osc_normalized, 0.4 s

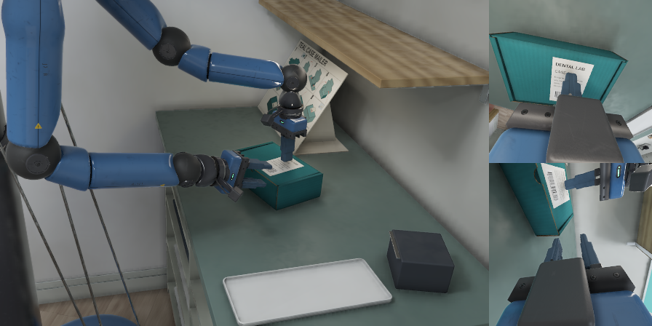R 520 -95 119, 91 29 -28, 27 8 96, 38. L 630 38 95, 2 0 -100, 32 -95 1, 0. Base. Camera 159 -1195 735, 24 86 -45, 97 -25 5

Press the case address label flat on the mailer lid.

[-0.003, -0.207, 0.028, 0.001, -0.006, 0.002, -0.27, -0.096, -0.029, -0.043, 0.000, 0.000, 0.000, 1.00, 0.000, 0.000, 0.000]
